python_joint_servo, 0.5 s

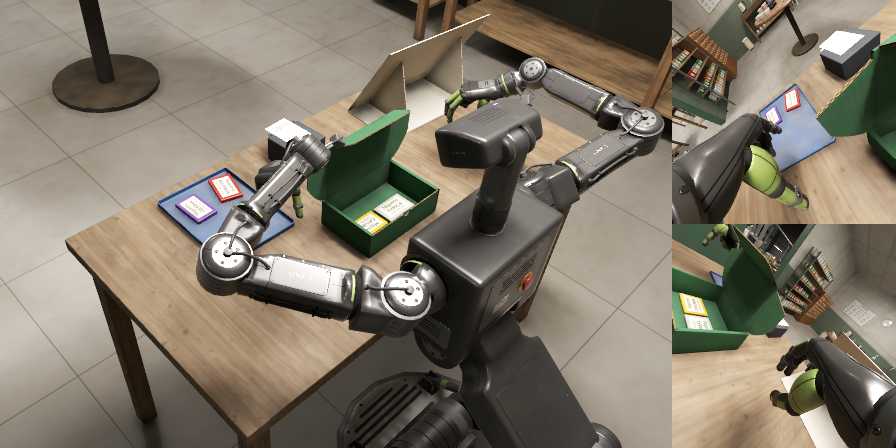R joints 52 111 -48 107 147 -51 -55, 378 -422 959, 26 21 -94, 72 61 33, 30, tips 15 24 125, 24 69 125, 6 70 125, -10 40 67, -21 39 60. L joints 108 45 -85 120 75 -90 75, 452 138 954, -1 0 -100, -100 -2 1, 71, tips 15 12 123, 16 -104 124, 6 -43 74, -10 -40 66, -21 -39 59. Torso joints 266. Base. Camera -378 849 1921, 49 -53 -69, -70 -71 5
right.servo_j([0.905, 1.943, -0.843, 1.867, 2.560, -0.881, -0.966])
right.gripper.move(0.030)
right.move_thumb(0.015, 0.024, 0.125)
right.move_index(0.024, 0.069, 0.125)
right.move_middle(0.006, 0.070, 0.125)
right.move_ring(-0.010, 0.040, 0.067)
right.move_little(-0.021, 0.039, 0.060)
left.servo_j([1.891, 0.783, -1.491, 2.092, 1.302, -1.569, 1.315])
left.gripper.move(0.071)
left.move_thumb(0.015, 0.012, 0.123)
left.move_index(0.016, -0.104, 0.124)
left.move_middle(0.006, -0.043, 0.074)
left.move_ring(-0.010, -0.040, 0.066)
left.move_little(-0.021, -0.039, 0.059)
torso.move(0.266)
base.move(0.000, 0.000, 0.000)

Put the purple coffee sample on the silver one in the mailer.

right.servo_j([0.905, 1.943, -0.844, 1.867, 2.560, -0.881, -0.966])
right.move_middle(0.006, 0.069, 0.125)
left.servo_j([1.786, 0.720, -1.516, 1.672, 1.214, -1.393, 1.008])
left.move_thumb(0.015, 0.013, 0.123)
left.move_index(0.016, -0.106, 0.124)
left.move_middle(0.006, -0.043, 0.075)
left.move_ring(-0.010, -0.041, 0.065)
